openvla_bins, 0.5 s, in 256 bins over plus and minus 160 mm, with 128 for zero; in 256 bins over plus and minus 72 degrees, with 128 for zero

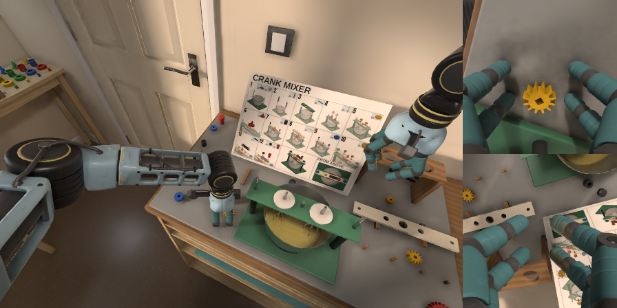R 332 24 472, 0 64 77, -76 -50 42, 19, tips 19 -18 130, 19 18 130, -19 18 131, -19 -18 131. L -25 177 665, 0 64 77, -3 -77 64, 53, tips 19 34 131, 19 -35 131, -19 -35 131, -19 34 131. Base. Head 0 50. Camera 1501, 0 -64 -77

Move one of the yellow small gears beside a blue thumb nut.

128 128 128 128 128 128 45 128 128 128 128 128 128 128 128 128 128 128 128 128 128 128 128 128 128 83 128 120 128 128 136 128 128 136 128 128 119 127 128 128 128 128 128
